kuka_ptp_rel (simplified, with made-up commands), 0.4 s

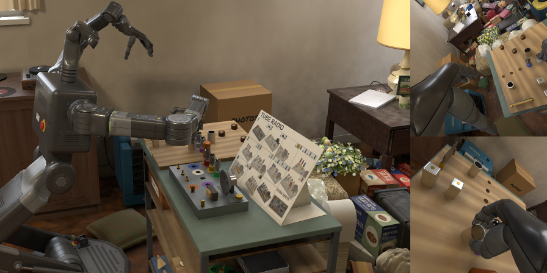R joints 96 38 -88 90 100 -53 -24, 558 -76 79, 0 0 -100, 32 95 0, 26, tips 15 26 124, 25 66 125, 5 67 125, -10 42 57, -22 41 51. L joints 139 49 -76 111 95 -103 62, 434 193 403, 0 0 -100, -100 0 0, 96, tips 15 12 123, 21 -106 124, 4 -106 125, -13 -107 122, -28 -104 102. Torso joints 160. Base. Camera -415 -1997 1006, 44 81 -39, 88 -47 1

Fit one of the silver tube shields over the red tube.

R: PTP_REL {A1 4.84, A2 7.91, A3 -0.17, A4 10.16, A5 -6.22, A6 -0.71, A7 17.57}
R: GRIP(11.1)
